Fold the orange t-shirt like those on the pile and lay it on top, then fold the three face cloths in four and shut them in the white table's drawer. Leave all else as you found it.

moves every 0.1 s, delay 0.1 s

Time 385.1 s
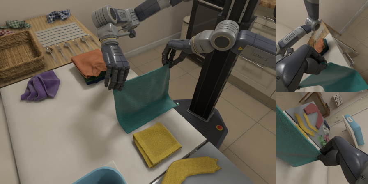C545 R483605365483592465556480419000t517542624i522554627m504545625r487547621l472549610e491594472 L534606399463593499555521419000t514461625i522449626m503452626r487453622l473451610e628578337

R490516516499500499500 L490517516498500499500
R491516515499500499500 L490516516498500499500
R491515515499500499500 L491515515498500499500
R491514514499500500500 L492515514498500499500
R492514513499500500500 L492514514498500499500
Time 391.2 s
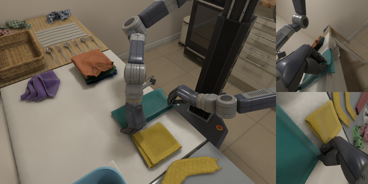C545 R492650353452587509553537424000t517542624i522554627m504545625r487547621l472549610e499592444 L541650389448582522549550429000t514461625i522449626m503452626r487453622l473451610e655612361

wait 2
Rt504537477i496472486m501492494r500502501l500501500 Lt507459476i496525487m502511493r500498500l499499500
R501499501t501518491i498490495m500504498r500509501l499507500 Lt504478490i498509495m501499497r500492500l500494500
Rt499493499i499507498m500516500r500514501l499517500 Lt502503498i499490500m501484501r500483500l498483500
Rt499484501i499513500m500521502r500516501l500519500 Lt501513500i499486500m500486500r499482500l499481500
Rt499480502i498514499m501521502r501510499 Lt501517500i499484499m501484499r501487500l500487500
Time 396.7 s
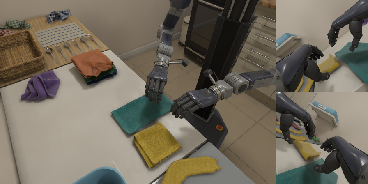C545 R522634377484577438480436426058t515510625i521583625m504583625r488584621l472586609e543626504 L541634360440577476571564528058t515490625i521417625m504416625r488416622l472414610e664626400

B498501494
B492505480
B484511463
B478515449
B475516442
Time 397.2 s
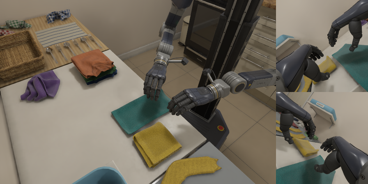C545 R520634383481577439476436427058t515510625i521583625m504583625r488584621l472586609e550626509 L539634365439577480573564524058t515490625i521417625m504416625r488416622l472414610e665626398

B476516443
B479514451
R499501499 B485510465
B493504484
hold
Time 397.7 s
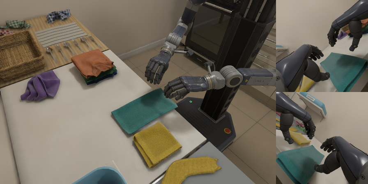C545 R523634405469577444463436433058t515510625i521583625m504583625r488584621l472586609e574626523 L537634384436577492576564509058t515490625i521417625m504416625r488416622l472414610e666626392

hold
hold
hold
hold
hold
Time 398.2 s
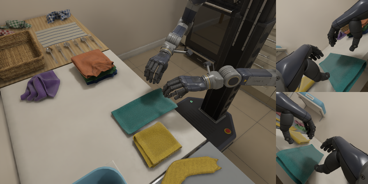C545 R522634405469577444462436433058t515510625i521583625m504583625r488584621l472586609e575626523 L537634384436577492576564509058t515490625i521417625m504416625r488416622l472414610e666626392

Le501497488
Le501494478
Le501493476
Le500492477
Le500491476
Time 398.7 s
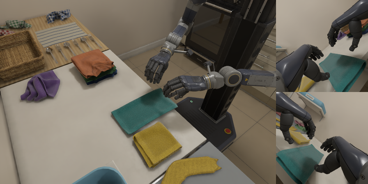C545 R522634405469577444462436433058t515510625i521583625m504583625r488584621l472586609e575626523 L537634384436577492576564509058t515490625i521417625m504416625r488416622l472414610e666624385

Le499490476
Le497489475
Le496487474
Le495485472
Le493484471
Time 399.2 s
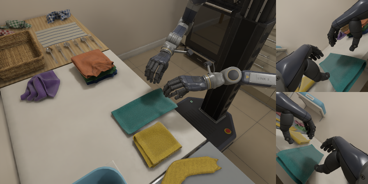C545 R522634405469577444462436433058t515510625i521583625m504583625r488584621l472586609e575626523 L537634384436577492576564509058t515490625i521417625m504416625r488416622l472414610e665618371

Le490481470
Le487478468
Le484475467
L500499500e480471467
L500499501e477469469
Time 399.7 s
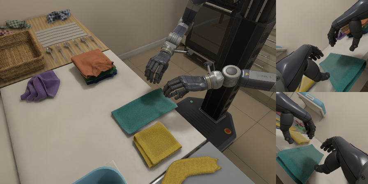C545 R522634405469577444462436433058t515510625i521583625m504583625r488584621l472586609e575626523 L537634384436577492576564509058t515490625i521417625m504416625r488416622l472414610e659607354

R503502503499500501500e498497505 L503502503500500501500e488482484
R507505505498499501500e496494512 L507505505500500503500e503500501
R509507506497499502500e494492515 L510507506500499504500
R510508506496499502500e493491515 L510508507499500504500
R509508505496498502500e494492513 L508509506499500503500
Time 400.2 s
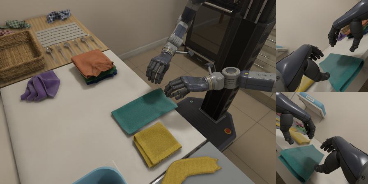C545 R524636406468575442464433435058t515510625i521583625m504583625r488584621l472586609e574624528 L539636386434574492574567509058t515490625i521417625m504416625r488416622l472414610e656601348

R508509505497498501500e495493511 L507509505500500503500
R507509504497498501500e495494509 L506509504500500503500e510509511
R506509504497499502500e495495507 L506508504500500503500
R507509504497498502500e495495506 L506508504499501504500
R506511504497498502500e493495505 L505510504499501504500
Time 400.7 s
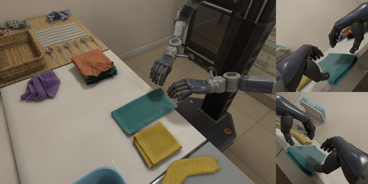C545 R528641409467570437468429438058t515510625i521583625m504583625r488584621l472586609e571620533 L543641388429570491569571508058t515490625i521417625m504416625r488416622l472414610e662606354

R506512503495498502500e489495504 L505512503500500505500e502506507
R505513502494499502500e478493503 L504514503500500505500
R505514502494499502500e469491500 L504515503499500505500
R503515502495500502500e471493496 L503516503499500506500
R502514502495500502500e478496493 L502515503499500506500
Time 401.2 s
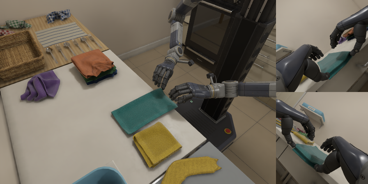C545 R531648410467563430473422443058t515510625i521583625m504583625r488584621l472586609e561616535 L545648390423563491563578507058t515490625i521417625m504416625r488416622l472414610e662608356

R500512500495500503500 L500514501499500506500
R498510498495500503500 L498514500500500505500
R497507496495500502500 L495511499500500504500
R496504495496500501500 L493506497499500504500
R494502493 L491502496
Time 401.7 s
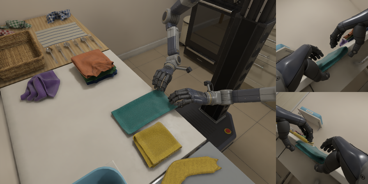C545 R531654409464554424477416451058t515510625i521583625m504583625r488584621l472586609e553616531 L543655390417554491554584506058t515490625i521417625m504416625r488416622l472414610e656612358

R492500492 L490500496
R494499494 L492499497
R496498496 L495497498
R498495499 L497495499500500499500
R500493500501500500500 L499492500
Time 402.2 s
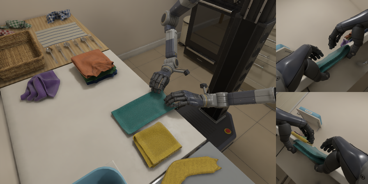C545 R527654405464553423477415452058t515510625i521583625m504583625r488584621l472586609e552617527 L539655388416553490552585506058t515490625i521417625m504416625r488416622l472414610e653613358

R500492500 L500491500e506499500
R500492500501500500500 L501491500500500499500
R501493500 L501491500
R501494500501500500500e506501502 L500492500500500499500
R500494500 L500493500
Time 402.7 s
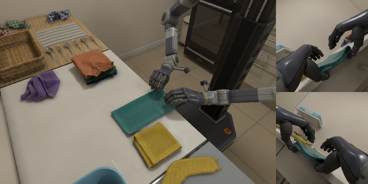C545 R527650405464554424477416451058t515510625i521583625m504583625r488584621l472586609e552617529 L538651388417554490554584506058t515490625i521417625m504416625r488416622l472414610e655612358

R500494500 L500494501
R501495501501500499500 L500494501500500499500
R501495501 L501494500
L501496500
R500499500
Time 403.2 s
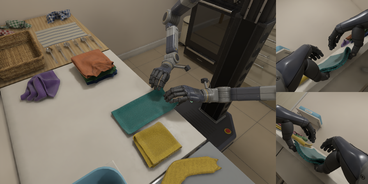C545 R527648405465556425476417449058t515510625i521583625m504583625r488584621l472586609e554617530 L538648388417556490555583506058t515490625i521417625m504416625r488416622l472414610e657611357

hold
hold
hold
R501500501t500504500i500497500m500497500r500497500l500496500 L502500501t500496500i500504500m500503500r500503500l500502500
R502501502t500506500i500495500m500495500r500495500l500494500 L503502501t500494500i500505500m500505500r500505500l500504500
R502502503m500495500r500495500 L503502500i500505500m500505500
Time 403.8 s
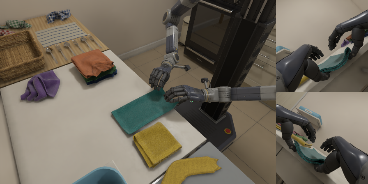C545 R527648405465556425476417449057t515511625i521583625m504583625r488584621l473585609e554617530 L538648388417556490555583506057t515489625i521417625m504417625r488416622l472414610e657611357

R501503503t500504500i500495500m500495500r500495500l500495500 L502502500t500496500i500505500m500505500r500505500l500503499
R501502502t500504500i500495500m500495500r500495500l500494500 L502502501t500496500i500505500m500505500r500505500l500503499
R502502502t500504500i500495500m500495500r500495500 L503502502t500496500i500505500m500505500r500506500l500504500
R502502503t500504500i500495500m500495500r500495500l500495500 L503502501t500496500i500505500m500505500r500506499l500506500
R502502503t500504500i500495500m500495500r500495500l500495500 L503502500t500496500i500505500m500505500r500506499l500506500
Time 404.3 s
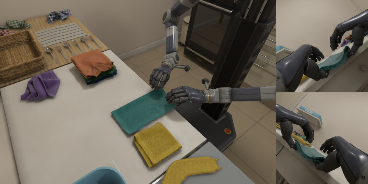C545 R527649406465556425476417449041t515518625i521575625m504575625r488576622l472575609e554616530 L539649388417556490555583506042t515482625i521426625m504425625r488424622l472420609e657611357

R502502502t500504500i500495500m500495500r500495500l500495500 L502502501t500496500i500505500m500505500r500506500l500505500
R501502502t500505500i500495500m500495500r500495500l500495500 L502502501t500495500i500505500m500505500l500505500
R501502502t500505500i500495500m500495500r500495500l500495500 L503502501t500495500i500505500m500505500r500504500l500505500
R502502502t500505500i500495500m500495500r500495500l500495500 L503502501t500495500i500505500m500505500r500505500l500505500
R502502502t500505500i500495500m500495500r500495500l500495500 L503502501t500495500i500505500m500505500r500505500l500505500
